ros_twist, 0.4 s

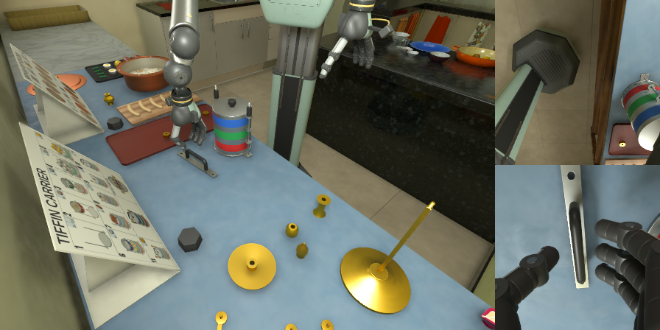R 671 -174 948, 0 0 -100, -95 33 0, 32, tips 0 -26 145, 23 24 146, 0 24 147, -23 23 146. L 448 243 1182, 0 0 -100, 83 -56 0, 126, tips 0 85 139, 23 -84 140, 0 -84 140, -23 -84 140. Base. Camera 1237 248 1456, -70 -26 -67, -37 93 2

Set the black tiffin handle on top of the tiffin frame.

right_twist: {linear: {x: 0.017, y: 0.050, z: -0.083}, angular: {x: -0.01, y: -0.01, z: 0.01}}
right_gripper: {position: 0.032}
right_thumb: {thumb_x: 0.000, thumb_y: 0.000, thumb_z: 0.000}
right_index: {index_x: 0.000, index_y: 0.000, index_z: 0.000}
right_middle: {middle_x: 0.000, middle_y: 0.000, middle_z: 0.000}
right_ring: {ring_x: 0.000, ring_y: 0.000, ring_z: 0.000}
left_twist: {linear: {x: 0.001, y: 0.003, z: -0.001}, angular: {x: 0.00, y: 0.00, z: 0.00}}
left_gripper: {position: 0.126}
left_thumb: {thumb_x: 0.000, thumb_y: 0.000, thumb_z: 0.000}
left_index: {index_x: 0.000, index_y: 0.000, index_z: 0.000}
left_middle: {middle_x: 0.000, middle_y: 0.000, middle_z: 0.000}
left_ring: {ring_x: 0.000, ring_y: 0.000, ring_z: 0.000}
cmd_vel: {linear: {x: 0.000, y: 0.000}, angular: {z: 0.000}}
